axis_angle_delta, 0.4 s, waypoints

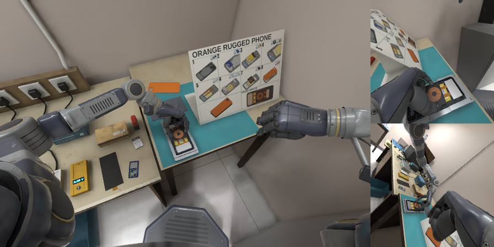R 350 -172 222, 23 40 -89, 11 90 43, 0, tips 21 44 80, 17 48 124, 6 43 74, -10 40 66, -22 39 60. L 434 69 41, -37 -21 -90, -47 88 -1, 29, tips 15 -17 125, 15 -77 125, 6 -44 63, -10 -42 56, -22 -41 51. Base. Head 6 56. Camera 104 7 603, 55 6 -83, 11 -99 0

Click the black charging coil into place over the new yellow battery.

right position: -0.1 0.0 0.0; thumb: 0.0 0.0 0.0; index: 0.0 0.0 0.0; middle: 0.0 -0.1 0.0; ring: 0.0 0.0 0.0; little: 0.0 0.0 0.0
left position: 0.0 0.0 -0.3; rotation: 0.04 -0.05 1.00 1.0; gripper: 1.4; thumb: 0.0 -1.2 -0.2; index: 0.1 1.2 -0.2; middle: 0.0 0.0 0.0; ring: 0.0 0.0 0.0; little: 0.0 0.0 0.0
base: 0.0 0.0 0.0
head: -0.1 -0.1
